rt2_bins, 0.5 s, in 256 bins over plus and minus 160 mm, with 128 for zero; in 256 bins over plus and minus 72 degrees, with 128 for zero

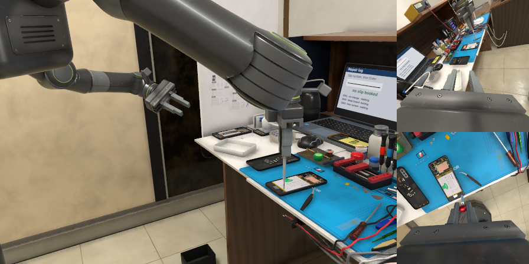R 361 -528 127, 0 0 -100, -92 -39 0, 15. L 563 -173 169, -18 -91 -37, -77 37 -53, 30. Camera -392 -607 428, 88 35 -31, 35 -93 -7

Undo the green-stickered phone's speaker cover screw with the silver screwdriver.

0 129 130 128 128 128 24 255 128 128 128 128 128 128 186
